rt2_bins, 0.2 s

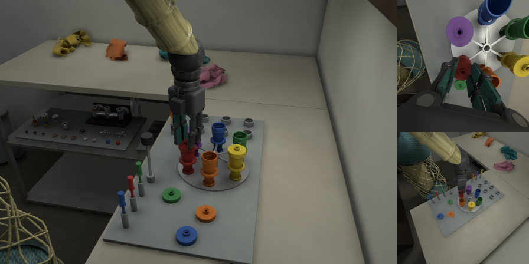R 691 -314 130, -1 0 -100, 53 -85 0, 30. Camera 392 -1030 627, 36 77 -53, 91 -42 0

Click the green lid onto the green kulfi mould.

0 128 128 128 128 128 128 187
